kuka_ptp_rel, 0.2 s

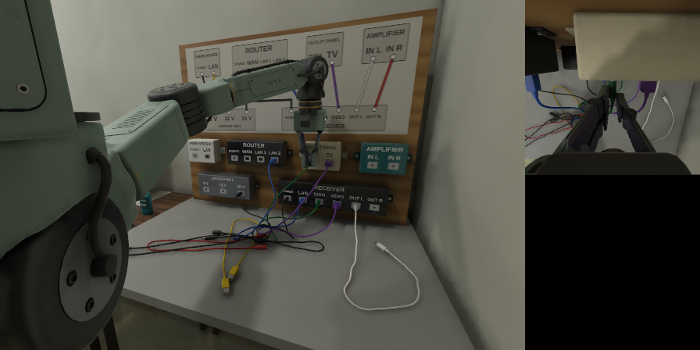R joints -25 107 82 65 -99 -100 -42, 853 -97 992, 10 0 -100, 1 -100 0, 11. Torso joints 609. Base. Camera 154 -213 1130, 90 35 -25, 35 -94 -2

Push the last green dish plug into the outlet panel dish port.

PTP_REL {A1 0.69, A2 -0.03, A3 0.12, A4 -1.46, A5 0.28, A6 -0.14, A7 0.80}
GRIP(5.5)
